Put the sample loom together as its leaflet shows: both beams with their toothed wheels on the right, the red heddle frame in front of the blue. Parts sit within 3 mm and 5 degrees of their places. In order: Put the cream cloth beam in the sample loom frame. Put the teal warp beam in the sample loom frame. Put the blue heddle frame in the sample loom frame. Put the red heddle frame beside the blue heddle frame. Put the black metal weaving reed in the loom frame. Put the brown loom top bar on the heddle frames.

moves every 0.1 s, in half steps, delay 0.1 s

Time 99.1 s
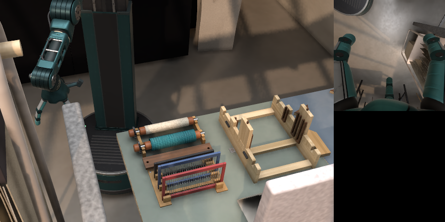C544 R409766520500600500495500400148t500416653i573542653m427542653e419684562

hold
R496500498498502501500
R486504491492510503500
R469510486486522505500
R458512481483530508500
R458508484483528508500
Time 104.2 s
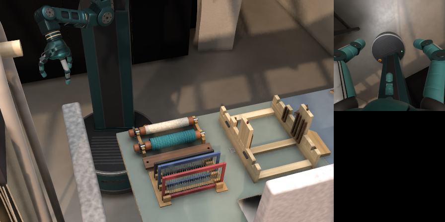C544 R399767581497600493438503578112t500436653i556532653m444532653e436732640

B500500565
B500500571
B500500575
B500500579
B500500583
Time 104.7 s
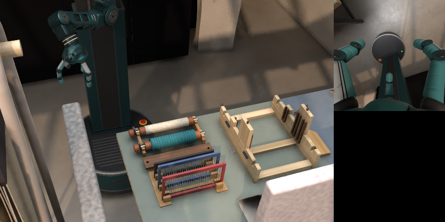C544 R419768575499600493421503561112t500436653i556532653m444532653e441732641

B500500586
B500500588
B500500588
B500500588
B500500587
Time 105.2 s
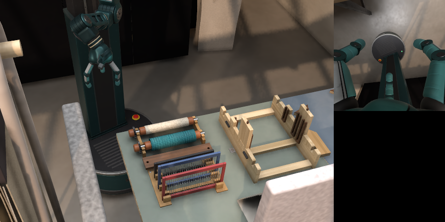C544 R445768574501600493406503534112t500436653i556532653m444532653e445732644

B500500584
B500500580
B500500576
B500500571
B500500565
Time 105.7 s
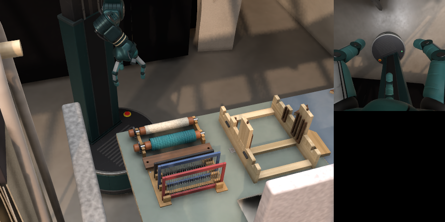C544 R468768581503600493400503506112t500436653i556532653m444532653e449732648

B500500558
B500500550
B500500542
B500500533
B500500525
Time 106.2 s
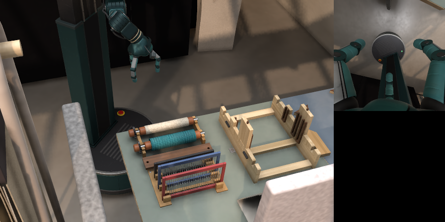C544 R482768588504600494401503488112t500436653i556532653m444532653e451732651

B500500516
R499500498
B506500496
B518500485
R502500499 B531499474
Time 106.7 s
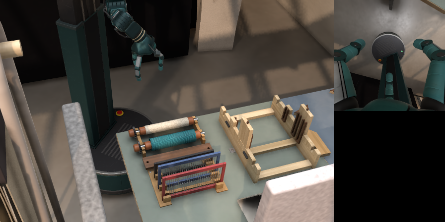C544 R485767589505600494401504485112t500436653i556532653m444532653e452732651

B543499464
R508504494 B553498456
B561497451
B566497446
B568497445
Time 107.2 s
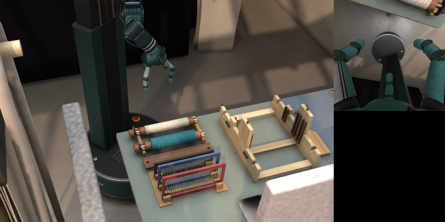C544 R496768570503600493400503499112t500436653i556532653m444532653e470732638

B568496445
B565496446
B560497453
B552498461
B541498468
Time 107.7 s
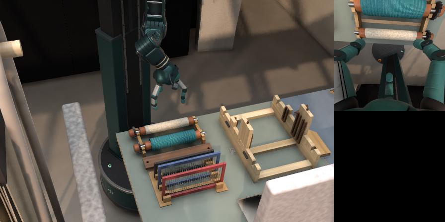C544 R507768543502600493402503517112t500436653i556532653m444532653e494732614

B529499476
B516499488
hold
hold
hold
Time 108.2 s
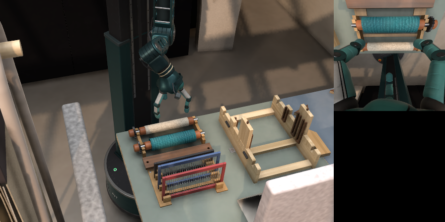C544 R510768534502600493403503523112t500436653i556532653m444532653e503732603

R501500502
hold
hold
hold
hold
